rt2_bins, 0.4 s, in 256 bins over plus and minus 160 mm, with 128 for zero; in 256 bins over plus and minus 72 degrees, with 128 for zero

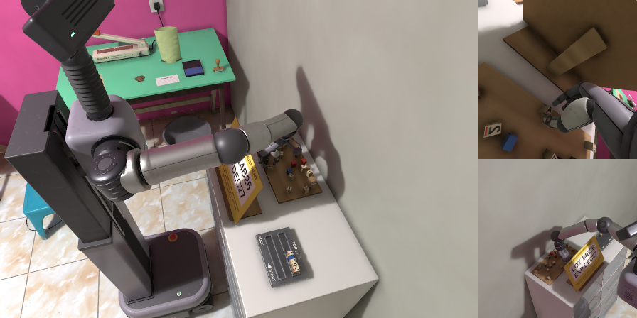R 515 -16 47, 19 -3 -98, -97 17 -20, 13, tips 13 22 104, 13 58 106, 5 37 62, -8 34 55. Base. Camera 264 -672 899, 14 63 -76, 97 -23 -2

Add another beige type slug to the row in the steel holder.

0 128 128 122 128 128 128 240 128 132 128 128 123 127 128 128 128 128 128 128 128 128 128
